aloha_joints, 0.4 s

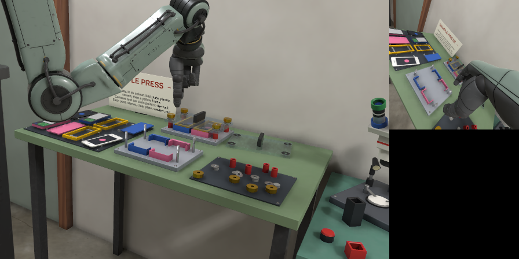R joints 48 4 126 34 -108 -46, 431 -213 204, 0 0 -100, 97 26 0, 40, tips 20 15 149, 19 97 150, 8 52 90, -13 48 80. Torso joints 736. Camera -491 -542 431, 91 27 -31, 31 -95 8
[0.837, 0.075, 2.198, 0.596, -1.879, -0.797, 0.35, 0.020, 0.015, 0.149, 0.019, 0.097, 0.150, 0.008, 0.052, 0.090, -0.013, 0.048, 0.080, 0.736]

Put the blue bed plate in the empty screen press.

[0.649, 0.106, 2.036, 0.634, -1.799, -0.954, 0.35, 0.020, 0.015, 0.149, 0.019, 0.097, 0.150, 0.008, 0.052, 0.090, -0.013, 0.048, 0.080, 0.736]
